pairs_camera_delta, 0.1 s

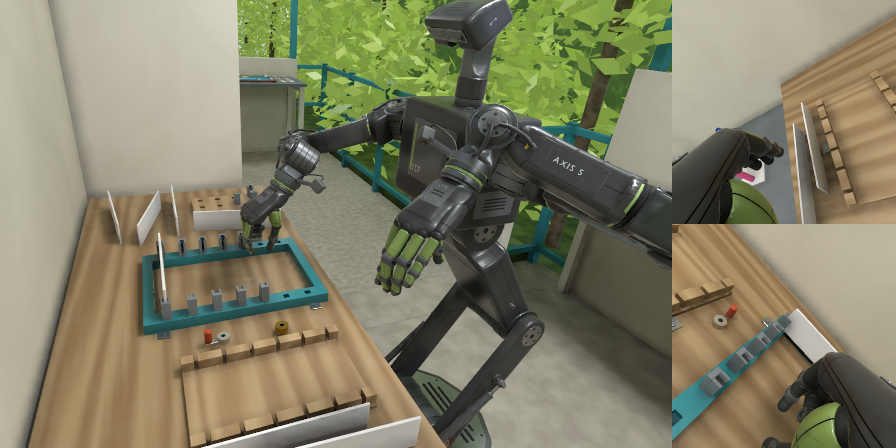R -170 53 977, -9 89 45, -82 19 -54, 15, tips 15 26 125, 15 68 125, 7 43 74, -10 40 66, -21 39 59. L 113 65 641, -6 90 43, 79 -22 56, 96, tips 15 12 123, 21 -106 124, 4 -106 125, -13 -107 122, -28 -104 102. Base. Camera 1434, 7 -90 -43

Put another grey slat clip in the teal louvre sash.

R: position x=-11 y=-25 z=+48 rotation rx=+0.2 ry=-8.0 rz=-4.2 grip=-1 thumb thumb_x=+1 thumb_y=+0 thumb_z=+0 index index_x=+0 index_y=+0 index_z=+0 middle middle_x=+0 middle_y=+0 middle_z=+0 little little_x=+0 little_y=+0 little_z=-1 | L: position x=+0 y=+0 z=+0 rotation rx=-0.1 ry=+0.0 rz=+0.0 | base forward=+0 left=+0 turn_left=+0.0
